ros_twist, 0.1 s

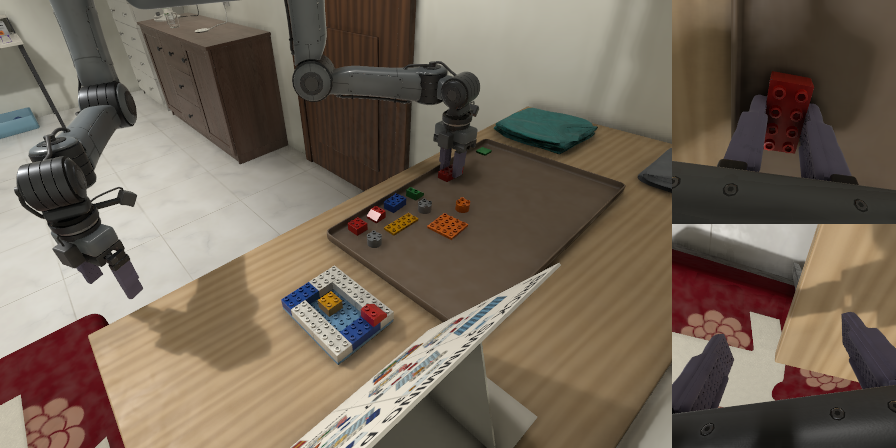R 483 -180 78, 0 0 -100, 50 87 -1, 94. L 149 563 25, 0 0 -100, 85 53 0, 30. Base. Camera 1018 210 560, -79 3 -61, 10 99 -7

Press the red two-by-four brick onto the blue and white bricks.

right_twist: {linear: {x: 0.000, y: 0.000, z: 0.000}, angular: {x: 0.00, y: 0.00, z: 0.00}}
right_gripper: {position: 0.094}
left_twist: {linear: {x: 0.025, y: -0.005, z: 0.050}, angular: {x: 0.00, y: 0.00, z: 0.00}}
left_gripper: {position: 0.022}
cmd_vel: {linear: {x: 0.000, y: 0.000}, angular: {z: 0.00}}
